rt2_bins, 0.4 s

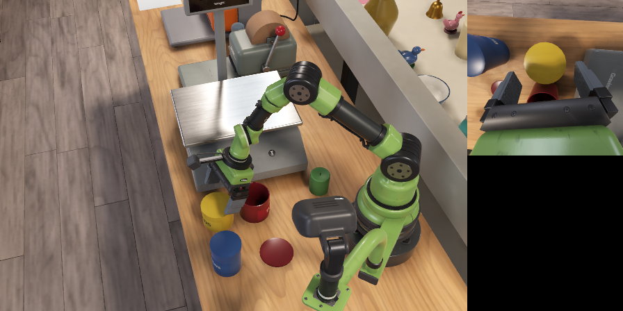R 352 134 93, 19 32 -93, 85 -52 0, 94. Camera -105 795 1093, 36 -57 -73, -86 -51 -3

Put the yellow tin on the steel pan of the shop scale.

0 134 137 93 128 128 128 0
